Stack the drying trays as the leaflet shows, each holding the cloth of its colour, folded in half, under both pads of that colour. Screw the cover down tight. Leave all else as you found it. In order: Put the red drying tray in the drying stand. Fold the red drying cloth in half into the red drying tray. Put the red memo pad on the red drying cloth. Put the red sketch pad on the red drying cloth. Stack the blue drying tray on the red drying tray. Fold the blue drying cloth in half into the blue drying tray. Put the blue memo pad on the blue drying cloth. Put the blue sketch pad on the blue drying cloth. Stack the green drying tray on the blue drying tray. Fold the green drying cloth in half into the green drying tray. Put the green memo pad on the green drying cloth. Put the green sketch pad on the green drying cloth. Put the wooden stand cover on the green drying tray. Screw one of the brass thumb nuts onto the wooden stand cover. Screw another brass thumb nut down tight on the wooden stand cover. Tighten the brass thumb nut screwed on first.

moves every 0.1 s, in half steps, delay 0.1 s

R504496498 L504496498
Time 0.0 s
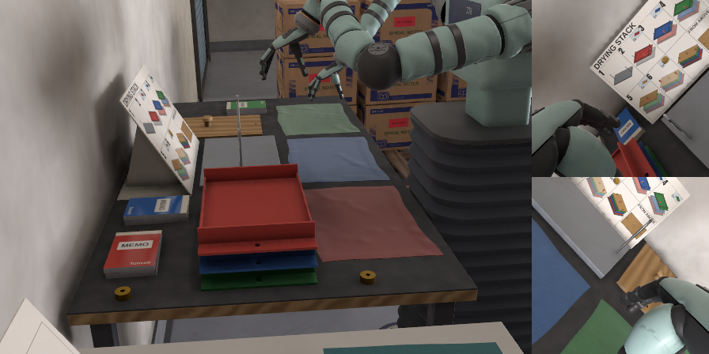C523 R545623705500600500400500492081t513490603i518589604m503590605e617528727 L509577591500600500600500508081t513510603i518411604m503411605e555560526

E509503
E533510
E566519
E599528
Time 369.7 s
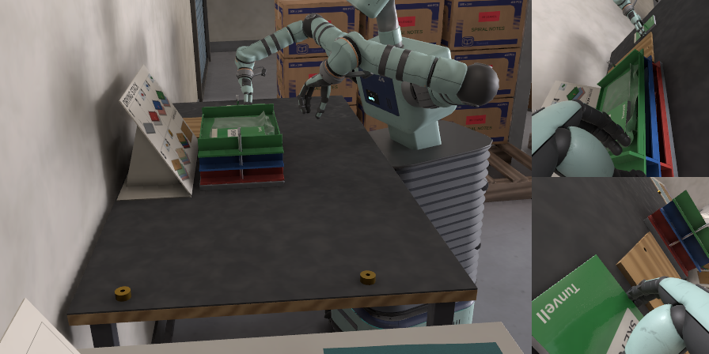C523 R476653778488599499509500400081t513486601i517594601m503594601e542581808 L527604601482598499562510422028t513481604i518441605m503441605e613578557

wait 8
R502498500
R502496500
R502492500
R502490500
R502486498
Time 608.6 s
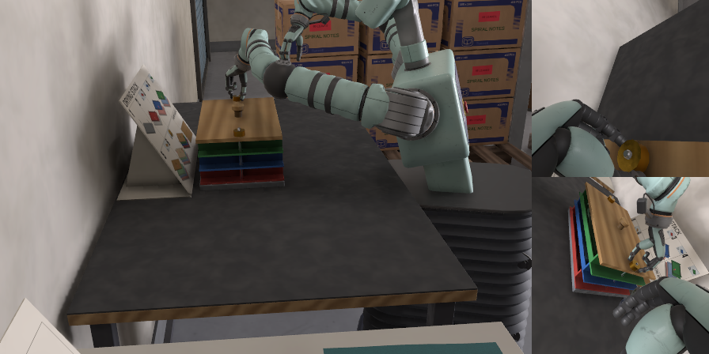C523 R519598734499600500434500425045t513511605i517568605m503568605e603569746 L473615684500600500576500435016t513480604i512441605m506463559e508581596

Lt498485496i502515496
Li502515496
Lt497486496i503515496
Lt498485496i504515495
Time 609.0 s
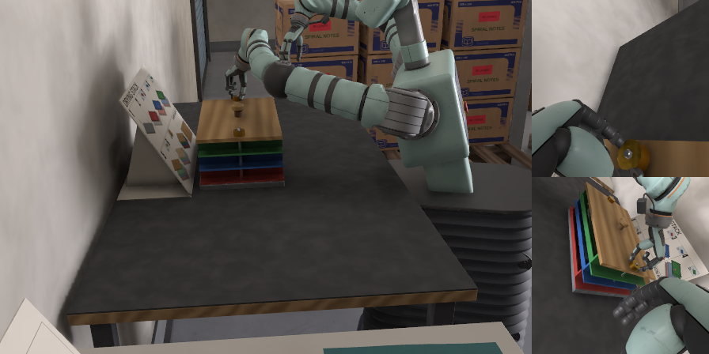C523 R519598734499600500434500425045t513511605i517568605m503568605e603569746 L473615684500600500576500435012t511478604i512443605m506463559e508581596

Lt498484496i505515495
Lt499484497i504516496
Lt500484497i503517495
Lt502484498
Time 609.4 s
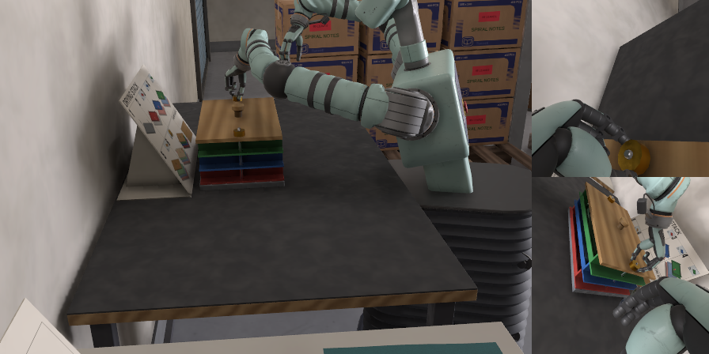C523 R519598734499600500434500425045t513511605i517568605m503568605e603569746 L473615684500600500576500435008t504474603i520444606m506463559e508581596

Lt503485498i498517495
Lt497500501i503504500
Lt496503501i504502500
Lt496505500i504501499
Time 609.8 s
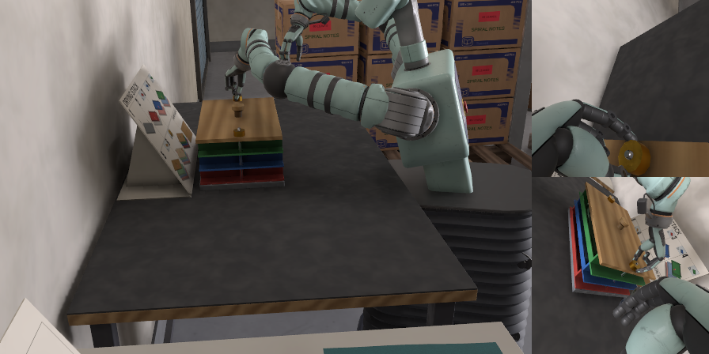C523 R519598734499600500434500425045t513511605i517568605m503568605e603569746 L473615684500600500576500435004t499471604i526446606m506463559e508581596

Lt500506500i500498499
Lt507508500i493494500
Lt513508500i486493500
Lt515506500i485495500
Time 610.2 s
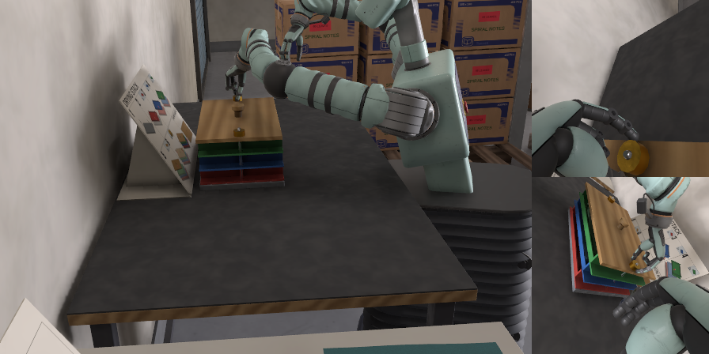C523 R519598734499600500434500425045t513511605i517568605m503568605e603569746 L473615684500600500576500435013t501478604i524442605m506463559e508581596

Lt510501499i490501499
Lt506492498i497509498
Lt502486497i501515497
Lt501484497i502516497
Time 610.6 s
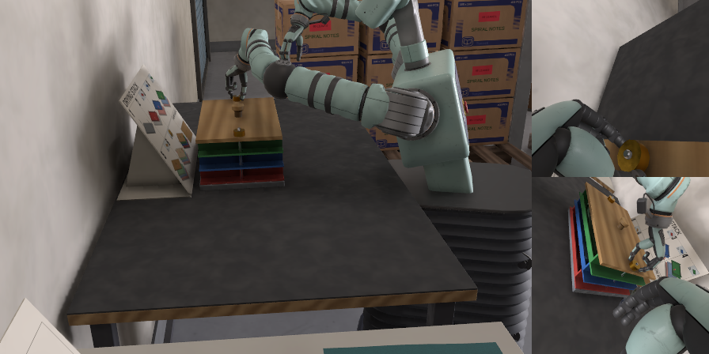C523 R519598734499600500434500425045t513511605i517568605m503568605e603569746 L473615684500600500576500435014t513479603i512442605m506463559e508581596

Lt497486497
Li503515496
Lt497486496i504515495
Lt498485496i505516495
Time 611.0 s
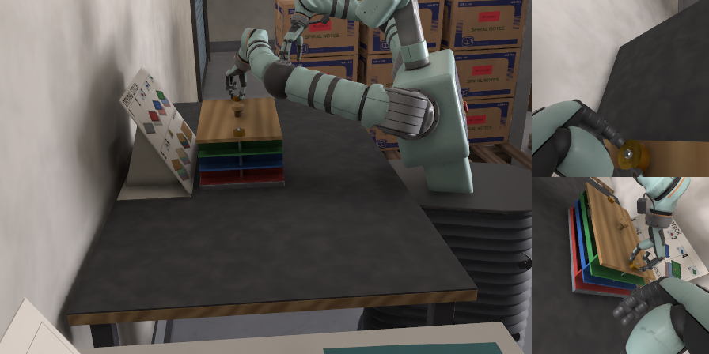C523 R519598734499600500434500425045t513511605i517568605m503568605e603569746 L473615684500600500576500435012t510477604i513443605m506463559e508581596

Lt498484496i504516495
Lt499483497i503516495
Li501517495
Lt503484498
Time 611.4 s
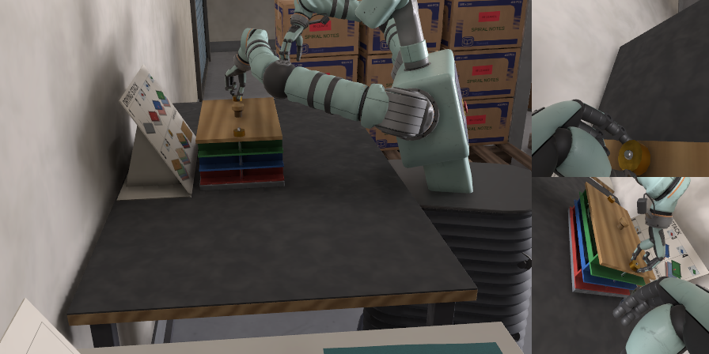C523 R519598734499600500434500425045t513511605i517568605m503568605e603569746 L473615684500600500576500435007t503473603i521444605m506463559e508581596

Lt504486498i497517495
Lt496502501i504503500
Lt495504501i505501500
Lt497506500i502499499
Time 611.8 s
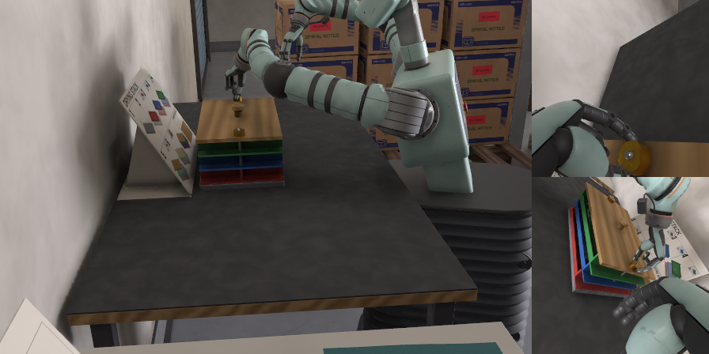C523 R519598734499600500434500425045t513511605i517568605m503568605e603569746 L473615684500600500576500435004t498470604i527446606m506463559e508581596

Lt504508500i496496500
Lt511509500i489493500
Lt516508500i485494500
Lt513503499i488498499
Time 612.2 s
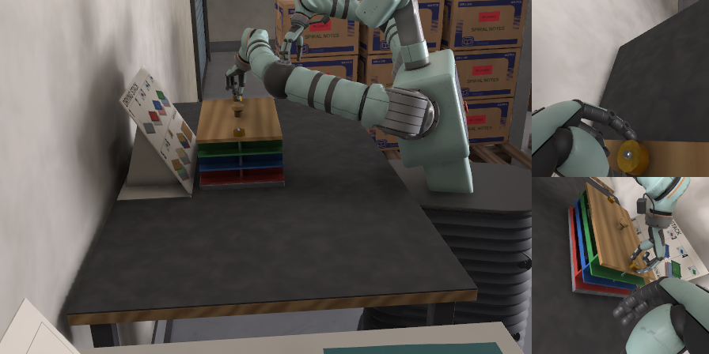C523 R519598734499600500434500425045t513511605i517568605m503568605e603569746 L473615684500600500576500435016t504480604i521440606m506463559e508581596

Lt507496499i494506499
Lt503488498i500513498
Lt501484497i502516497
Lt498486496
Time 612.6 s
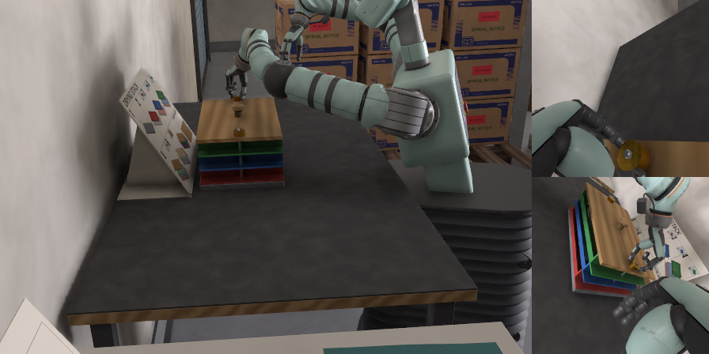C523 R519598734499600500434500425045t513511605i517568605m503568605e603569746 L473615684500600500576500435014t513479604i513442605m506463559e508581596

Li502515496
Lt498486496i503515495
Lt498486496
Lt498485496i504515495
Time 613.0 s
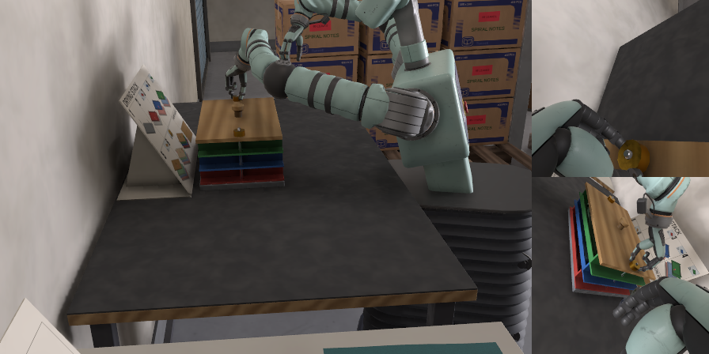C523 R519598734499600500434500425045t513511605i517568605m503568605e603569746 L473615684500600500576500435012t510477603i514443605m506463559e508581596

Lt499485497i504515496
Lt500484497
Lt501485497i502516495
Lt502485497
